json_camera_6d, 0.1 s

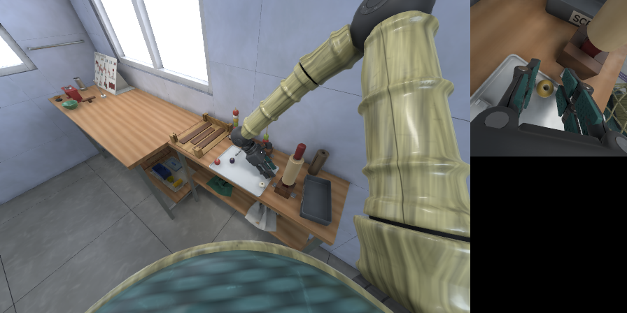R 166 70 755, 62 67 42, -28 68 -68, 37. Head -6 46. Camera 642, 0 -70 -72
{"arm": {"position": [0.166, 0.070, 0.755], "rotation": [0.738, -0.299, -0.604, -0.276, 0.684, -0.676], "gripper": 0.037}, "head": [-0.100, 0.800]}

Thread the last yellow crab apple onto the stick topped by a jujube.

{"arm": {"position": [0.170, 0.079, 0.762], "rotation": [0.739, -0.299, -0.603, -0.274, 0.685, -0.675], "gripper": 0.037}, "head": [-0.100, 0.800]}
